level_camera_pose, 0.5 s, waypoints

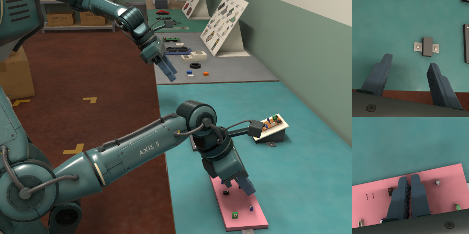R 157 450 541, 57 82 6, 10 0 -99, 5. L -9 360 987, 59 81 -3, -4 -1 -100, 50. Base. Camera 494, 0 46 89, 100 -1 0
R539613385557582506510500401005 L498590497559581497496499400050 B500500500

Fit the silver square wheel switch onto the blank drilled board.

R534606408557582506510500401000 L498590497559581498497500400050
